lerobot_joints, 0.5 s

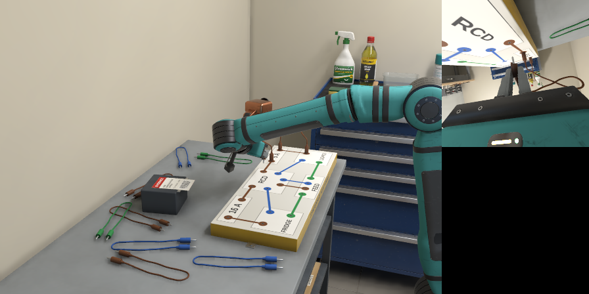R joints 21 6 103 -54 95 117, 538 -373 108, -55 -65 -52, 77 -64 0, 12. Base. Camera 721 1123 703, -3 -93 -35, -100 4 -1
{"j1.pos": 20.8, "j2.pos": 5.9, "j3.pos": 103.5, "j4.pos": -54.1, "j5.pos": 95.3, "j6.pos": 116.8, "grip.pos": 11, "forward.pos": 0.0, "left.pos": 0.0, "turn_left.pos": 0.0}

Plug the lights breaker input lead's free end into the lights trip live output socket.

{"j1.pos": 20.7, "j2.pos": 6.4, "j3.pos": 105.0, "j4.pos": -53.9, "j5.pos": 94.1, "j6.pos": 118.5, "grip.pos": 0, "forward.pos": -0.1, "left.pos": 0.1, "turn_left.pos": 0.0}
